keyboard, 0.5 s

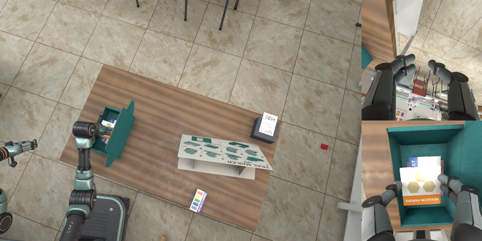R -394 1222 265, 11 97 23, 95 -3 -32, 76, tips 0 -50 145, 12 40 146, -12 46 147. L -787 1226 190, 23 86 45, -97 21 8, 25, tips 0 22 145, 12 -21 146, -12 -20 146. Base. Camera 1327, 0 97 24, 100 1 0

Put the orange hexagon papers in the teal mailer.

R> d15 f46 s6 x15
